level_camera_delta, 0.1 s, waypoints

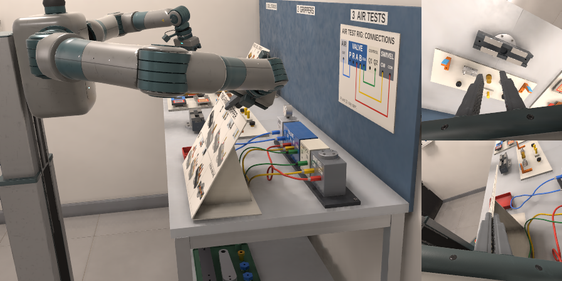R 39 335 1350, -39 49 78, 85 52 10, 3. L -86 342 1981, 19 97 15, -61 0 80, 34. Base. Camera 1450, -2 31 95, 100 6 0

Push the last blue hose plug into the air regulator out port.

R521501505500502498498 L500500499501499499500 B500500501
